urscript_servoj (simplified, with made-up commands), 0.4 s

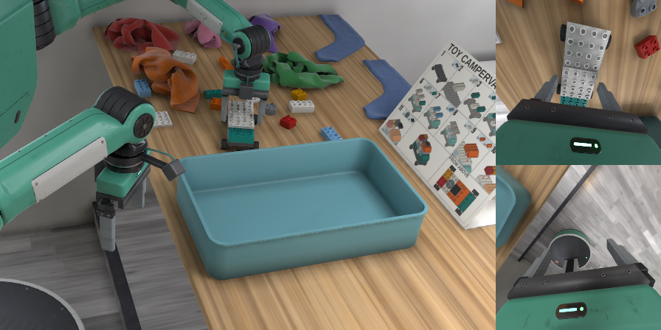R joints 104 48 -88 114 -76 98 -113, 506 -204 226, 0 0 -100, 0 -100 0, 110. L joints 101 72 -109 104 -88 81 -42, 535 456 66, -1 -1 -100, 96 29 -1, 79. Torso joints 571. Base. Camera 891 -1080 1025, -17 80 -57, 96 27 10
right: servoj([1.8210, 0.8416, -1.5337, 1.9950, -1.3259, 1.7041, -1.9683])
right: rq_move(0)
left: servoj([1.7655, 1.2639, -1.8971, 1.8122, -1.5424, 1.4202, -0.7377])
left: rq_move(73)
set_torso([0.571])
set_base([0.000, 0.000, 0.0000])

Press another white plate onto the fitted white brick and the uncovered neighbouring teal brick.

right: servoj([1.8215, 0.8426, -1.5333, 1.9972, -1.3257, 1.7039, -1.9671])
left: servoj([1.7789, 1.2683, -1.8855, 1.8149, -1.5346, 1.4430, -0.7394])
set_base([0.000, 0.000, 0.0003])
